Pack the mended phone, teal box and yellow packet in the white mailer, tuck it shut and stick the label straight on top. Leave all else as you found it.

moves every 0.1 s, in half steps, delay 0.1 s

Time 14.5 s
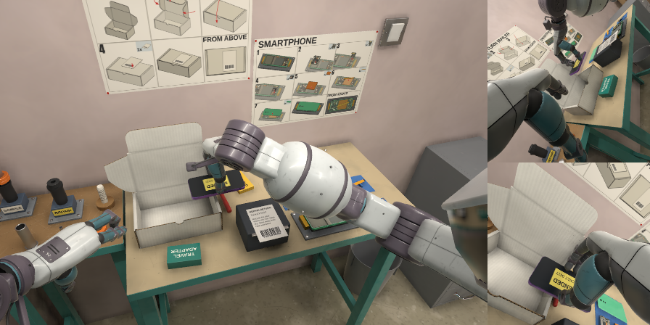C537 R482638413496599516472483594047t520523653i530588654m506593654e595639369 L425638352491586550444537426119t521514652i530370654m506370654e407628198

R398528460504500501500e416506481
R413522467504500501500e429502482
R435516475e450500484
R466508487502498502500
hold
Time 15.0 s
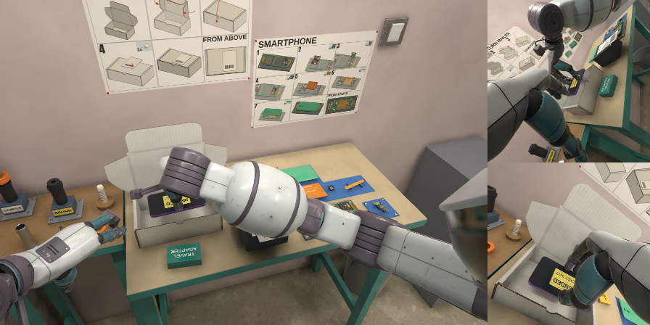C537 R459645405495598519472480594047t520523653i530588654m506593654e575639365 L425638351491586550444537426119t521514652i530370654m506370654e407628198

R502500502
hold
hold
hold
R502498500
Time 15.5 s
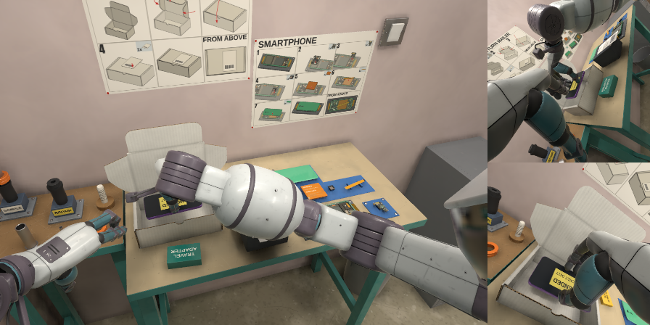C537 R456645404494598520471479593047t520523653i530588654m506593654e575639364 L426638351491586550444537426119t521514652i530370654m506370654e407628198

R502496500
hold
hold
hold
R500514508489500498500
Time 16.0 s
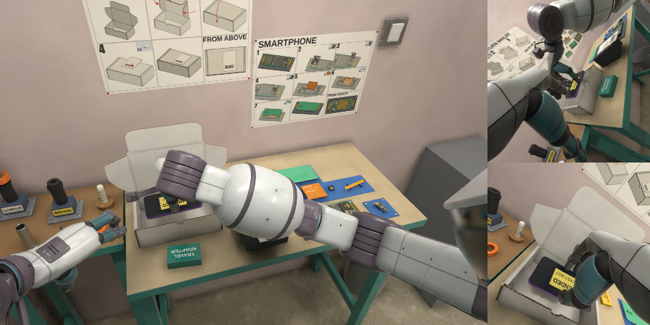C537 R457645404494598520471479593047t520523653i530588654m506593654e575639364 L426638351491586550444537426119t521514652i530370654m506370654e407628198

R500530520480500494500
R500550527474502491500
R500562527474502493500
R499572516485500495500e500514490
R499568506496500499500e510518490
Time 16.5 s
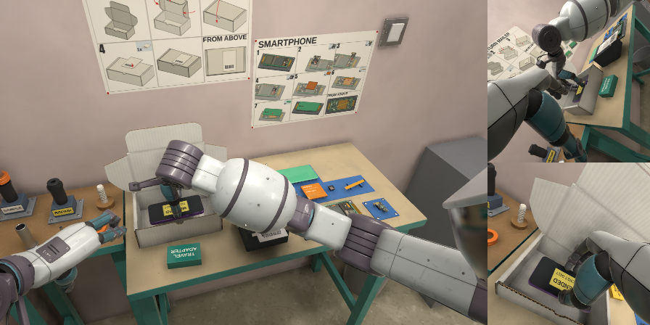C537 R457657408500600501471499596047t520523653i530588654m506593654e572640363 L425638352491586550444537426119t521514652i530370654m506370654e407628198

R500552500
R500532500t504531493i499484496
R500514500t503524495i499489497m500492498
Rt502509498i500499499m500498499
R500500500t501499500i500506500m500502500
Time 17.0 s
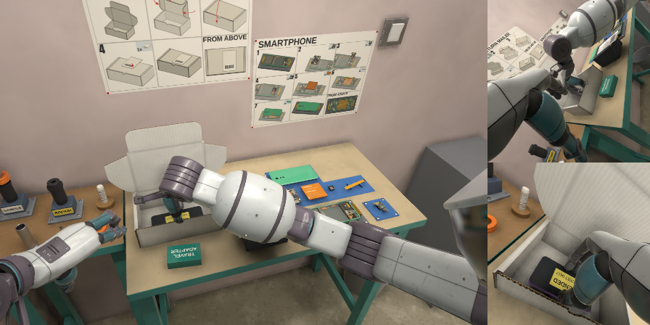C537 R457668409500600500471500596047t520523653i530589654m506593654e573644361 L426638351491586550444537426119t521514652i530370654m506370654e407628198

Rt501497500i500507501m500502500
Ri500506501m500502500
Ri500503500m500501500
Rt500499500i500500499m500501500
Ri500499500
hold
